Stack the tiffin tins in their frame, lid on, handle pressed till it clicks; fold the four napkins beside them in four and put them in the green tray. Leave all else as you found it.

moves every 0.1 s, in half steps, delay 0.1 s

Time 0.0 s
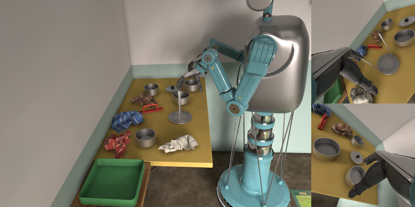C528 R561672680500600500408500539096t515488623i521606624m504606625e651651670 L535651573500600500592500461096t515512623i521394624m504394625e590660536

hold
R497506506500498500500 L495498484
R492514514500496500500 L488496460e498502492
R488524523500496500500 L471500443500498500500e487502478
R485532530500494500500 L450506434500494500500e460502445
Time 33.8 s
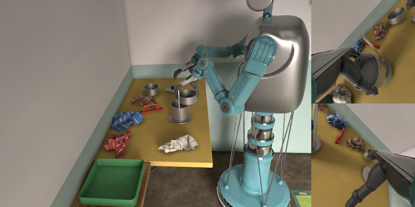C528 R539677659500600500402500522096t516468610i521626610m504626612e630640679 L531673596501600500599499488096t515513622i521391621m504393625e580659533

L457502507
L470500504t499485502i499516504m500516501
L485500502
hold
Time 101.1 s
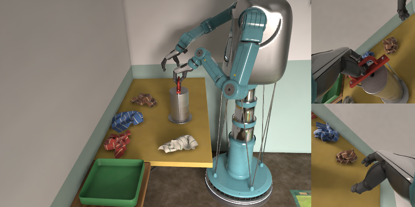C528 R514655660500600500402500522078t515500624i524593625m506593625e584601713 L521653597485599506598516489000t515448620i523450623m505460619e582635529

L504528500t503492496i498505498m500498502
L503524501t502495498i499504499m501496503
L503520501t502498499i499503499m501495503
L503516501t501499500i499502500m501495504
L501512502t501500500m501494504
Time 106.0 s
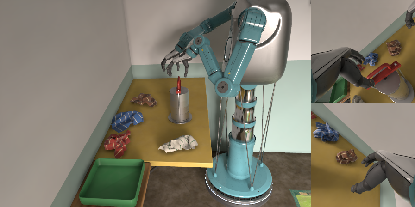C528 R514655661500600499402500522078t515500624i524593625m506593625e584601713 L520636590488599504599513488067t515494624i524412626m506412625e574633529

L470502406
L468502407499502498500e520464416
L468506407497504495500e517458418
L466510406496506493500
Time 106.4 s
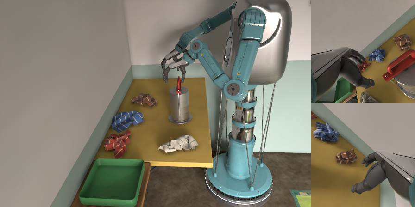C528 R514655660500600499402500522078t515500624i524593625m506593625e584601713 L513636570489599504598512488067t515494624i524412626m506412625e578627511

L465514409496508489500
L464516415495510487500
L470514429496510489500
L478510448496506493500
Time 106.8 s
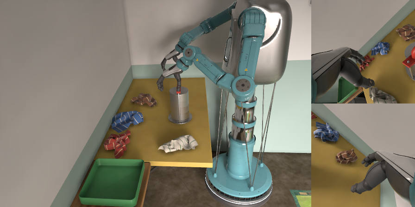C528 R514655660500600500402500522078t515500624i524593625m506593625e584601713 L506639550496600502598504481067t515494624i524412626m506412625e580618497

L488506472498502497500
hold
hold
hold
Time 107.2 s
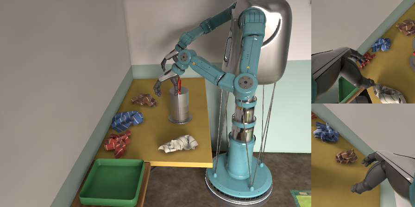C528 R514655660500600500402500522078t515500624i524593625m506593625e584601713 L503640543500600500598500478067t515494624i524412626m506412625e580614494

hold
hold
Re509520492
Re521544481
R502502499e529558474
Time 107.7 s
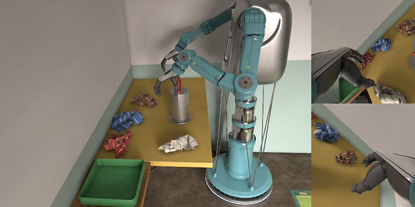C528 R514655660500600500402500522078t515500624i524593625m506593625e585603712 L503640543500600500598500478067t515494624i524412626m506412625e581614494

Re529558467
Re529558462
R500500500e528556458
Re527554451
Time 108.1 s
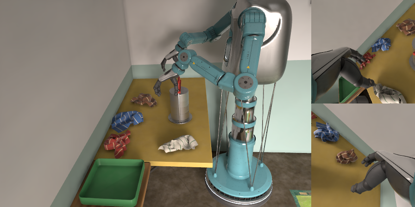C528 R514655660500600499402500522078t515500624i524593625m506593625e591615706 L503640543500600500598500478067t515494624i524412626m506412625e581614494

Re527550447
R499500498e525546441
R500500500e521536448
Re510518471
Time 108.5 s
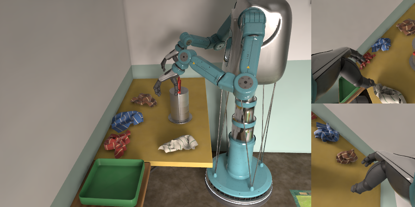C528 R514655660500600499402500522078t515500624i524593625m506593625e597626694 L503640543500600500598500478067t515494624i524412626m506412625e580614494

hold
hold
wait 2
R500506500e501508495 L500504500
R500518500e504524486 L500516500e498514497
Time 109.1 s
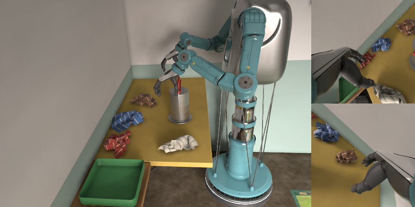C528 R514655660500600500403500522078t515500624i524593625m506593625e598628691 L503640543500600500598500478067t515494624i524412626m506412625e581614494

R500532500e505544481 L500532500e497526495
R499544498e504554479 L500546500e498538497
R500556500e507558480 L498554501e501544497
R500554500e506556483 L500554500e501542497
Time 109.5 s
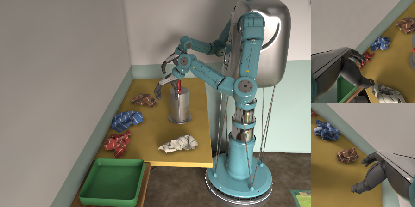C528 R514662660500600500403500522078t515500624i524593625m506593625e599636687 L503647543500600500598500478067t515494624i524412626m506412625e580620493

R500548500e504552486 L500548500e498540497
R500542500500500500500e500550488 L500544500e498540497
R500542500e500550488 L500542500e496540498
R500544500e501550486 L500542500e498540497
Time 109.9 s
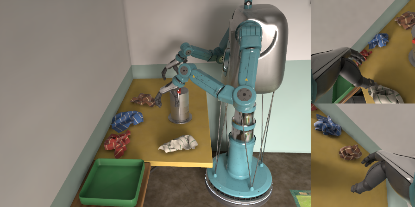C528 R514673660500600499403500522078t515500624i524593625m506593625e600648684 L503658543500600500598500478067t515494624i524412626m506412625e580629492

R500540500e501550486 L500538500e496538498
R502536499e501550486 L500536500e495536496
R500526500e496548486 L500528500e491532493
Re497530483 Le494518494
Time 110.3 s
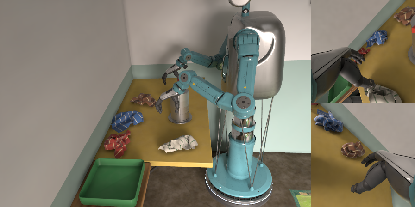C528 R514681660500600499403500522078t515500624i524593625m506593625e601659681 L503666543500600500598500478067t515494624i524412626m506412625e580637492

hold
hold
L502502499
hold
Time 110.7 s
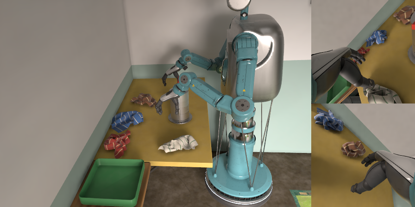C528 R514682660500600500403500522078t515500624i524593625m506593625e600663679 L503668543500600500598500478067t515494624i524412626m506412625e579639491

hold
L500500500
R500498500e497508499 L500498500e496504498
Re493516500 Le492510498
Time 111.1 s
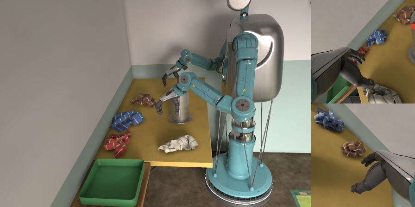C528 R514683660500600500403500522078t515500624i524593625m506593625e600663679 L503668543500600500598500478067t515494624i524412626m506412625e579639491

Re488522500 Le488516495
Re486526499 Le487518494
Re482530501 Le484520493
Re478534502 Le483522494
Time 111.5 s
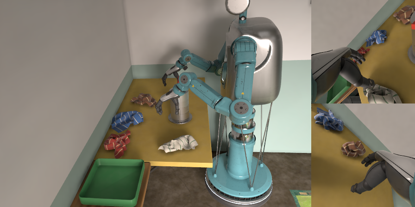C528 R514683660500600500403500522078t515500624i524593625m506593625e598667679 L503668543500600500598500478067t515494624i524412626m506412625e577642490

Re475536501 Le480524493
Re474536499 Le478524494
R500498500e472536500 Le478524494
Re469536499 Le478524494
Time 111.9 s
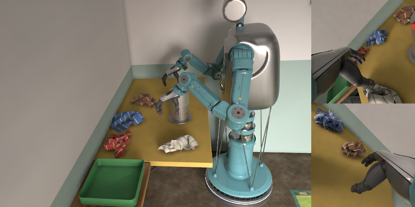C528 R514682660500600499403500522078t515500624i524593625m506593625e593674679 L503668543500600500598500478067t515494624i524412626m506412625e573647489

Re468534498 Le476524495
Re471532498 Le478520494
R500500500e474526499 Le481518495
R500502500e477522500 L500502500e484514496
